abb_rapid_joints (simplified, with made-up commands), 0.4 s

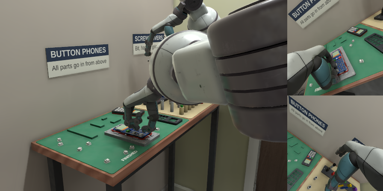R joints 84 25 -36 118 33 -115 47, 711 -82 1058, 0 0 -100, 100 0 0, 119, tips 21 -14 152, 30 130 154, 6 130 155. L joints 90 71 -79 129 38 -66 68, 619 274 835, 0 0 -100, -100 0 0, 0, tips 24 -44 133, 27 -74 135, 8 -54 83. Torso joints 408. Camera 254 901 1146, 47 -84 -25, -87 -49 -1
T_ROB_R: MoveAbsJ [83.9,24.6,-35.5,118.4,33.3,-115.1,47.1], v10, fine, tool0;
T_ROB_R: g_MoveTo 119.0;
T_ROB_R: Set_thumb [21.3,-13.5,151.9];
T_ROB_R: Set_index [30.0,129.6,153.6];
T_ROB_R: Set_middle [5.7,130.3,154.5];
T_ROB_L: MoveAbsJ [89.9,70.6,-78.7,129.4,37.7,-66.5,68.2], v10, fine, tool0;
T_ROB_L: g_MoveTo 0.0;
T_ROB_L: Set_thumb [24.0,-43.6,133.2];
T_ROB_L: Set_index [26.9,-73.6,135.4];
T_ROB_L: Set_middle [8.5,-54.5,83.4];
Set_torso [408.2];

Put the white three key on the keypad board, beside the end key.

T_ROB_R: MoveAbsJ [84.0,24.6,-35.5,118.4,33.4,-115.2,47.0], v10, fine, tool0;
T_ROB_L: MoveAbsJ [95.4,76.4,-83.1,124.4,53.5,-48.2,38.0], v80, fine, tool0;
T_ROB_L: g_MoveTo 1.9;
T_ROB_L: Set_thumb [24.0,-42.0,133.2];
T_ROB_L: Set_index [26.8,-74.8,135.1];
T_ROB_L: Set_middle [8.5,-54.0,92.3];
